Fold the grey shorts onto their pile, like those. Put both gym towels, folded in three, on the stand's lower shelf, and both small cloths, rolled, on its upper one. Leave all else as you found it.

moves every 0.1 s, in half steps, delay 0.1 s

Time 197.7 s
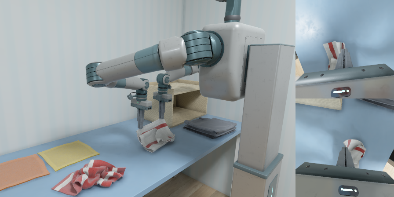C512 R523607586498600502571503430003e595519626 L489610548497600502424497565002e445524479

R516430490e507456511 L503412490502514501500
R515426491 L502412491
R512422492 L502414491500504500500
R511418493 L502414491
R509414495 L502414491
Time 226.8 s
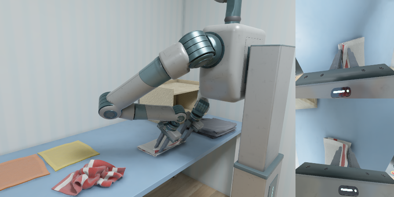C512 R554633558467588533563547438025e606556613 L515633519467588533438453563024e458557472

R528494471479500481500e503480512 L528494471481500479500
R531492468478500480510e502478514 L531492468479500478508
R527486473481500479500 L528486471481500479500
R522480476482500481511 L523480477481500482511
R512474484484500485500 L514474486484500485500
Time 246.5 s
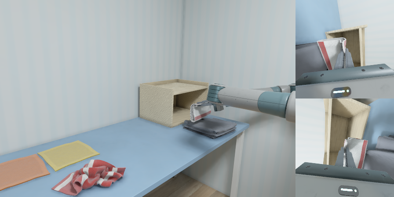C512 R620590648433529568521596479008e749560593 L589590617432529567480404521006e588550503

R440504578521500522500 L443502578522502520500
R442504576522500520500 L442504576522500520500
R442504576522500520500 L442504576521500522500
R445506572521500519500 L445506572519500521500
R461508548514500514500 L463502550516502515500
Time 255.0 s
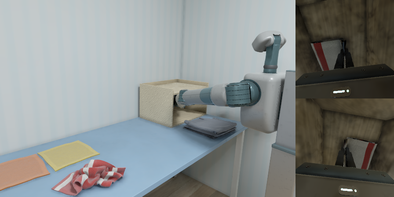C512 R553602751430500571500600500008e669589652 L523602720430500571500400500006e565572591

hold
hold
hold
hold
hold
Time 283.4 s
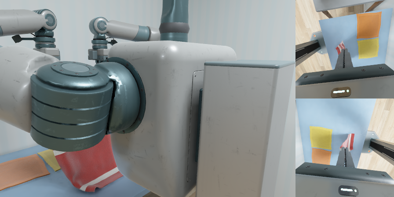C512 R447540480500600500571500429003e523484516 L407540441500600500429500571002e376491364

R501444498e496448499 L501444496e500450503
R501446498e494450501 L500446497e500450503
R502442497e494448501 L501444498e500448503
R502442497e494446501 L501442498e500446503
R502440497e496444499 L502440497e500444503
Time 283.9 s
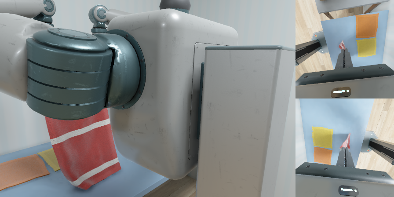C512 R447528480500600500571500429003e523473516 L407529441500600500429500571002e376479364

R502442497e494446498 L501442496e500448503
R500450497e494452501 L501450496e500452503
R500460497e494458501 L501462496e498460503
R500476497 L500476497
hold
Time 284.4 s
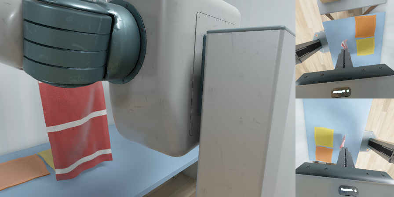C512 R447518480500600500571500429003e523462516 L407519441500600500429500571002e376468364

hold
hold
hold
hold
R502496497
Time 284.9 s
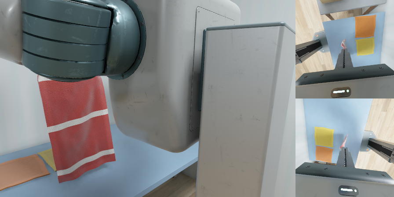C512 R447518480500600500571500429003e523460516 L407518441500600500429500571002e376467364

hold
hold
hold
hold
hold
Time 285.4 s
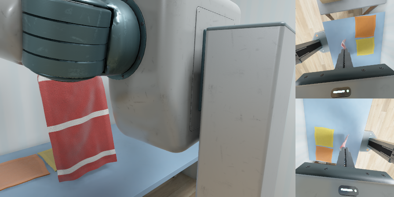C512 R447518480500600500571500429003e524460516 L407518441500600500429500571002e376466364

hold
hold
hold
hold
hold
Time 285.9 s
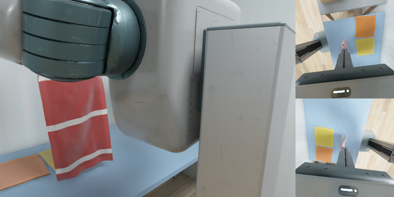C512 R447518480500600500571500429003e524460516 L407518441500600500429500571002e376466364

hold
hold
hold
hold
hold
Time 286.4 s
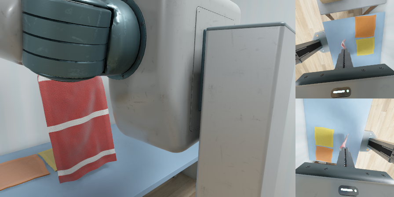C512 R447518480500600500571500429003e524460516 L407518441500600500429500571002e376466364

hold
hold
hold
hold
hold
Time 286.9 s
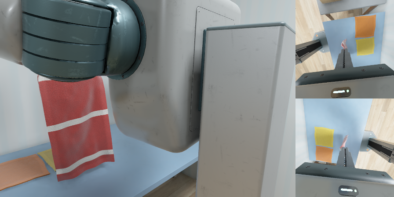C512 R447518480500600500571500429003e524460516 L407518441500600500429500571002e376466364

B500497500
B501491499
B503483498
R506498505500500500500 B504475497
B505467497
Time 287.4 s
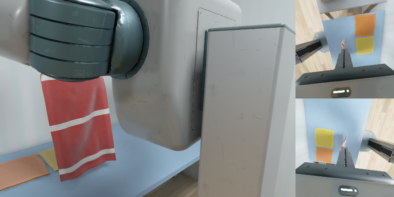C512 R449517484500600501570500429003e526460519 L409518445500600500429500571002e378466367

R508500506 B506460496
B507454495
B507449495
B508444494
B509440494
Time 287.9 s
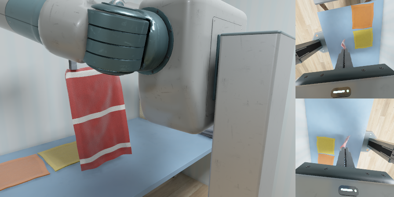C512 R464518507500600500569500428003e540460538 L424518468500600500431500572002e390466389

B509436493
B509434493
R504498501 B510432492
B511431493
B510431493
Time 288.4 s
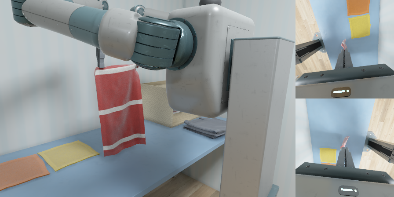C512 R488517539500600500567500426003e563460568 L446518502500600500433500574002e409466422

B510432493
B509434493
B509437493
B508441493
B508445494
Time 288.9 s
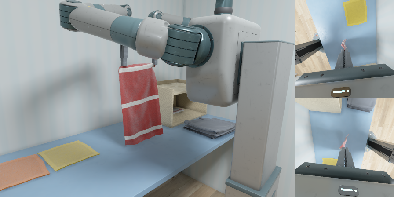C512 R511518571500600500565500424003e588460598 L469518535500600500435500576002e430466456

B508450495
B507456495
B505462496
B504469497
B504477498
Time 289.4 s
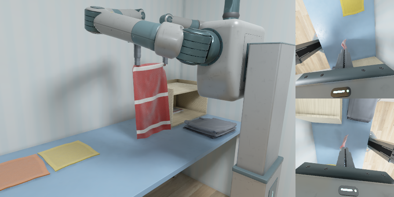C512 R528518593500600500564500423003e606460619 L485518557500600500436500577002e445466480

B503485498
B501492499
hold
hold
hold
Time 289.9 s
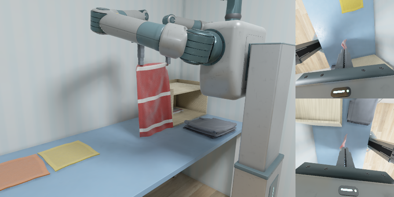C512 R532517597500600500564500423003e611460625 L488518562500600500436500577002e450466487

L504498498
hold
hold
hold
hold
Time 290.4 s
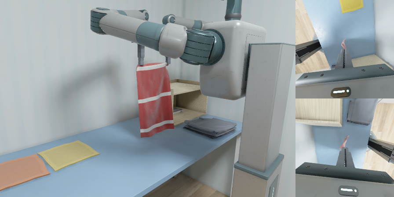C512 R532518597500600500564500423003e611460625 L488518562500600500436500577002e450466488

hold
hold
hold
hold
hold
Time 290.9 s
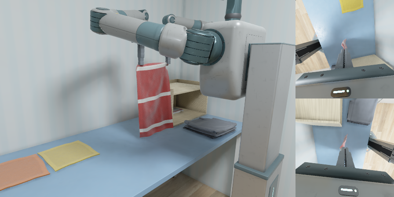C512 R532517597500600500564500423003e611460625 L488518562500600500436500577002e450466487

hold
hold
hold
hold
hold
